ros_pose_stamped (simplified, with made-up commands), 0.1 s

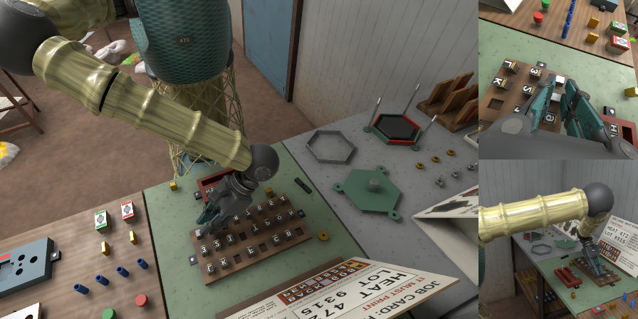R 755 -34 907, 12 -64 -76, -98 -17 -1, 19. Base. Camera 1083 15 1529, -64 9 -76, 22 97 -6
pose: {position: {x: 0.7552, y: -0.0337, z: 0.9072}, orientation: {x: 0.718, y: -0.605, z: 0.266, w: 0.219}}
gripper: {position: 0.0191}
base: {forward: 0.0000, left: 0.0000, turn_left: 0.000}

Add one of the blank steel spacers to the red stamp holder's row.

pose: {position: {x: 0.7554, y: -0.0338, z: 0.9169}, orientation: {x: 0.718, y: -0.605, z: 0.266, w: 0.218}}
gripper: {position: 0.0083}
